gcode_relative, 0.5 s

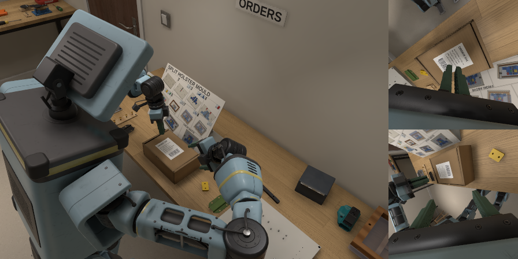R 384 -173 1089, 0 71 -71, 1 -71 -71, 80. L 406 75 1026, 0 -21 -98, 70 70 -15, 7. Base. Camera -116 -680 1881, 50 53 -68, 75 -67 3

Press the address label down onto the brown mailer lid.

T1 G91 G1 X-1.1 Y-1.7 Z0.5
T2 G91 G1 X-23.3 Y92.8 Z40.1 A0.1 B-0.2 C-0.3 S80.4
